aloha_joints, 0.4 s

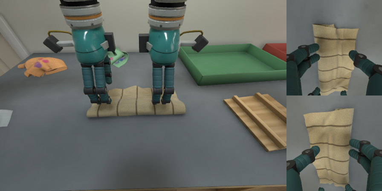R joints 78 34 -76 95 76 -83 -106, 421 -38 59, -1 0 -100, -100 -4 1, 57, tips 0 -38 145, 12 37 147, -12 37 147. L joints 87 45 -91 102 -96 70 77, 420 97 60, 0 0 -100, 100 3 0, 58, tips 0 38 146, 12 -37 146, -12 -37 147. Torso joints 486. Base. Head 0 45. Camera 189 0 265, 71 0 -71, 0 -100 0
[1.513, 0.785, -1.580, 1.780, -1.669, 1.221, 1.352, 0.46, 0.000, 0.038, 0.146, 0.012, -0.037, 0.146, -0.012, -0.037, 0.147, 1.353, 0.593, -1.320, 1.666, 1.333, -1.453, -1.843, 0.46, 0.000, -0.038, 0.145, 0.012, 0.037, 0.147, -0.012, 0.037, 0.147, 0.486, 0.000, 0.000, 0.000, -0.002, 0.785]

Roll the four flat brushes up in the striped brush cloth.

[1.492, 0.777, -1.597, 1.832, -1.710, 1.213, 1.424, 0.46, 0.000, 0.038, 0.146, 0.012, -0.037, 0.147, -0.012, -0.037, 0.147, 1.328, 0.576, -1.337, 1.710, 1.303, -1.441, -1.788, 0.46, 0.000, -0.037, 0.145, 0.012, 0.037, 0.147, -0.012, 0.037, 0.147, 0.486, 0.000, 0.000, 0.000, -0.005, 0.784]
